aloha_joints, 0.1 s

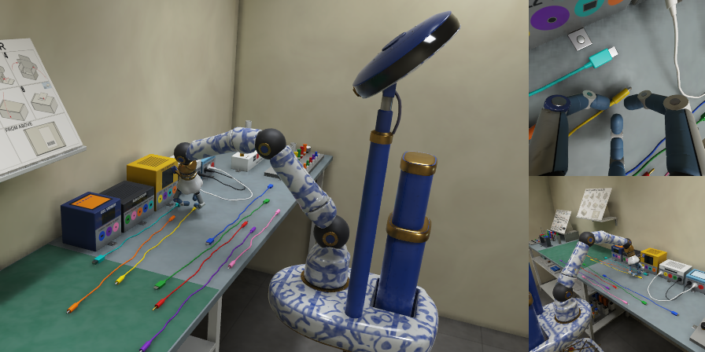R joints -8 34 -15 80 -18 62 150, 604 -120 828, 6 -42 -90, -83 -52 19, 23, tips 0 -19 132, 17 10 132, -17 10 132. Torso joints 330. Base. Camera -179 1466 1573, 29 -90 -33, -94 -33 8
[-0.147, 0.600, -0.264, 1.393, -0.319, 1.090, 2.617, 0.16, 0.000, -0.019, 0.132, 0.017, 0.010, 0.132, -0.017, 0.010, 0.132, 0.330, 0.000, 0.000, 0.000]

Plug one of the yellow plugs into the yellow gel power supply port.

[-0.150, 0.611, -0.263, 1.382, -0.324, 1.106, 2.604, 0.16, 0.000, -0.020, 0.132, 0.017, 0.010, 0.132, -0.016, 0.009, 0.132, 0.330, 0.000, 0.000, 0.000]
